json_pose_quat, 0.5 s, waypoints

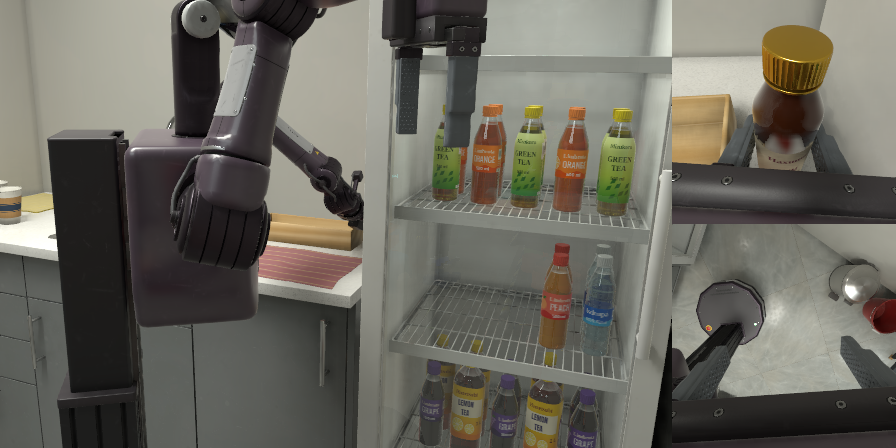R 253 -438 1351, 0 0 -100, 0 -100 0, 110. L 541 620 994, 64 61 -47, 69 -72 0, 49. Base. Camera 32 -971 1398, 24 94 -24, 97 -24 2
{"right": {"position": [0.253, -0.438, 1.351], "rotation": [0.002, 1.000, 0.000, -0.001], "gripper": 0.110}, "left": {"position": [0.541, 0.620, 0.994], "rotation": [0.191, -0.796, -0.319, -0.478], "gripper": 0.049}, "base": [0.000, 0.000, 0.000]}

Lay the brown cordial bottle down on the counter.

{"left": {"position": [0.540, 0.619, 1.032], "rotation": [0.169, -0.822, -0.336, -0.428], "gripper": 0.040}, "base": [0.000, 0.000, -0.001]}
